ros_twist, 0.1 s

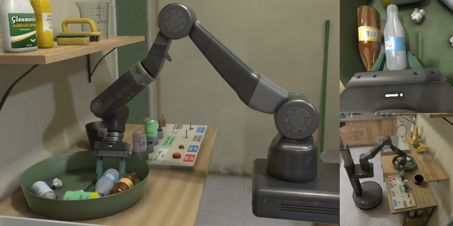R 621 34 28, -3 41 -91, 100 5 -1, 62. Base. Camera 189 1131 538, 20 -95 -24, -98 -21 -1

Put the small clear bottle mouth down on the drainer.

twist: {linear: {x: 0.000, y: 0.000, z: 0.000}, angular: {x: 0.00, y: 0.00, z: 0.00}}
gripper: {position: 0.046}
cmd_vel: {linear: {x: 0.000, y: 0.000}, angular: {z: 0.00}}
